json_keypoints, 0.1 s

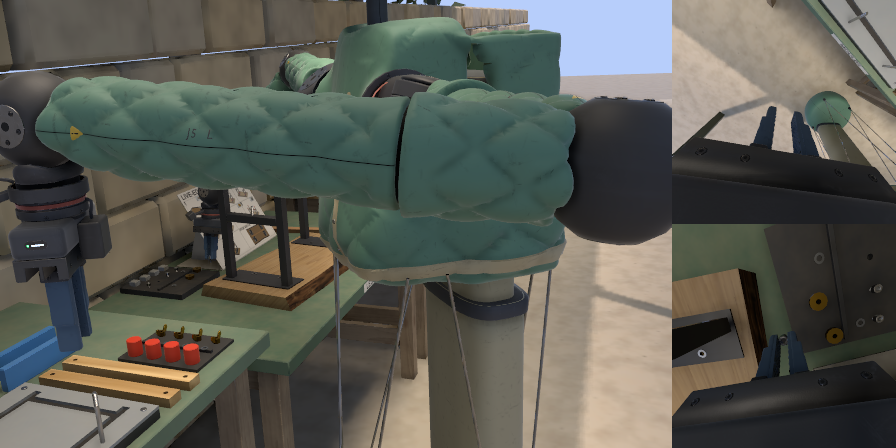R 301 -954 816, 14 14 -98, 72 -69 0, 12. L 599 532 1222, 0 0 -100, -24 -97 0, 22. Base. Camera 531 1209 1491, -28 -92 -27, -95 31 -6
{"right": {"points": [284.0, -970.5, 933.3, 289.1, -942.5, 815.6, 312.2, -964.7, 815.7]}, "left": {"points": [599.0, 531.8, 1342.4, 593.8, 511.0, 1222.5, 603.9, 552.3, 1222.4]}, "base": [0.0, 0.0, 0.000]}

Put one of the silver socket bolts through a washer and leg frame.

{"right": {"points": [232.5, -954.6, 935.7, 242.2, -930.2, 818.2, 256.3, -944.4, 818.1]}, "left": {"points": [598.7, 532.0, 1342.3, 593.7, 511.2, 1222.4, 603.8, 552.4, 1222.3]}, "base": [-0.1, -0.1, 0.000]}
